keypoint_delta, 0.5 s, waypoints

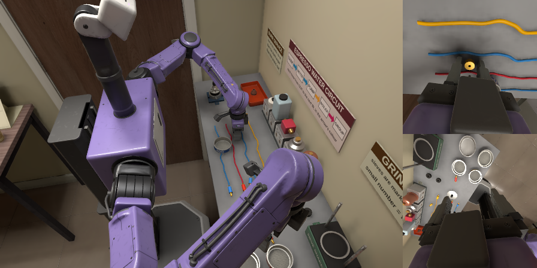R 115 566 230, 0 100 0, -69 0 -73, 94. L 88 873 792, 0 100 0, 0 0 -100, 38. Base. Camera 888, -6 73 68, 100 9 0

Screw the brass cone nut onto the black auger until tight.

R500500501 L500497500500501538500501462 B500500500
